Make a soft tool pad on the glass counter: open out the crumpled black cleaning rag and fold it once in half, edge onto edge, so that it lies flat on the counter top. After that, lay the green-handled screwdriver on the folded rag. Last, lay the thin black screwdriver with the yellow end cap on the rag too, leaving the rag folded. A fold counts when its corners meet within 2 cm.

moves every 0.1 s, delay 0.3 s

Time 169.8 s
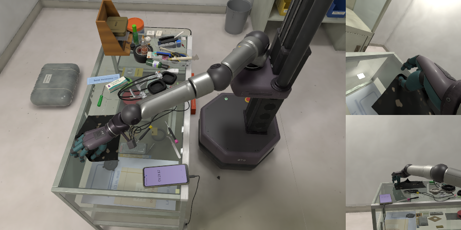C554 R422714358461590480419457460026t516538621i521576625m505584611r487607622l468596606e543669419

Ri500508500
Ri500513500
Ri499508501
Ri499504501
Ri500502501
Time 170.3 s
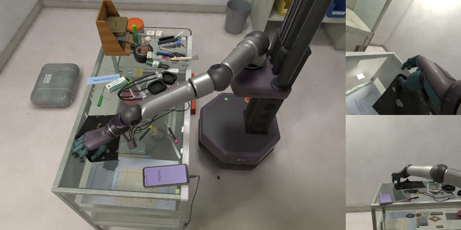C554 R422714358461590481419456460030t516538621i521583626m505584611r487607622l468596606e543669419

Ri500504500
Ri500505500
Ri500505500
hold
Ri500504500
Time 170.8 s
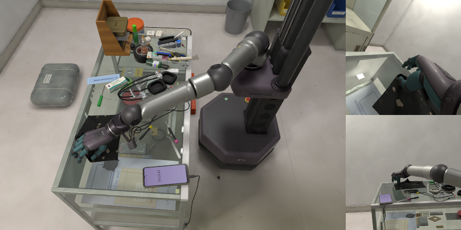C554 R422714358461590481419456460033t516538621i520590626m505584611r487607622l468596606e543669419

Ri500504500
Ri500504500
Ri500505499
Ri500507498
Ri500506498
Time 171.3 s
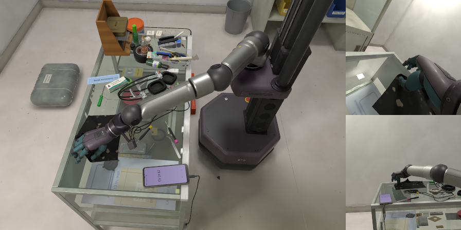C554 R422714358461590481419456460037t516538621i521598626m505584611r487607622l468596606e543669419

hold
R497498501
R493499502
R490499503
R490499505
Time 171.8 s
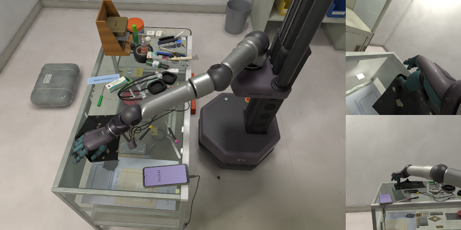C554 R422714357461590481419456460040t516538621i521603625m505584611r487607622l468596606e543669419

R492498508
R494498510
R496498514500499500500
R497497517500498500500
R499497519500497500500
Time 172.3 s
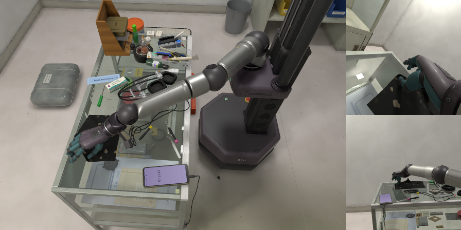C554 R418714359461590481419456460040t516538621i521604625m505584611r487607622l468596606e539671421

R501497518500496500500
R503498519500496500500
R504498518500496499500
R504497519500496499500e497479509
R504498517501496499500
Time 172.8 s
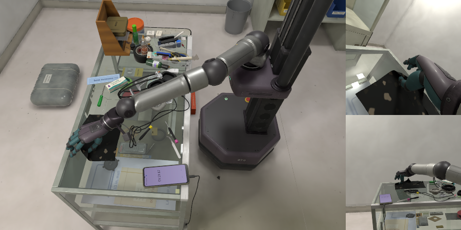C554 R418713366462590479421456457040t516538621i521604625m505584611r487607622l468596606e539664424

R503498513501496499500
hold
R502499504
hold
hold
